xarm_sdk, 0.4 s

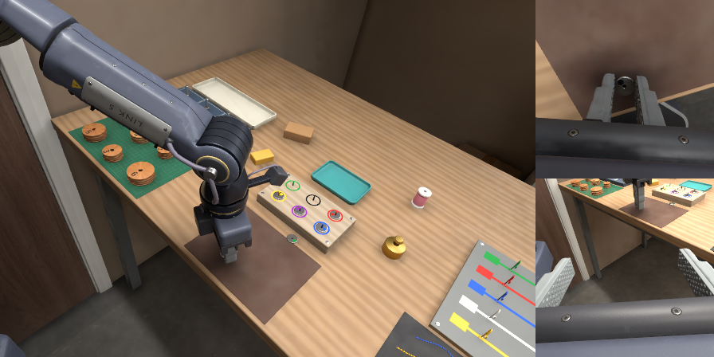R 463 -26 147, -20 94 -26, 98 22 2, 110. L 421 403 28, 6 3 -100, 48 -87 0, 21. Camera 471 54 536, 0 73 -69, 99 11 12
right.set_servo_cartesian([462.6, -26.0, 147.3, 174.5, -75.1, 107.9])
right.set_gripper_position(850)
left.set_servo_cartesian([421.5, 403.1, 27.5, 179.9, -4.1, 29.0])
left.set_gripper_position(163)

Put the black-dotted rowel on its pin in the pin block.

right.set_servo_cartesian([462.7, -25.8, 147.3, 174.3, -75.1, 108.1])
left.set_servo_cartesian([467.4, 450.9, 55.0, 179.8, -3.8, 31.0])
left.set_gripper_position(99)
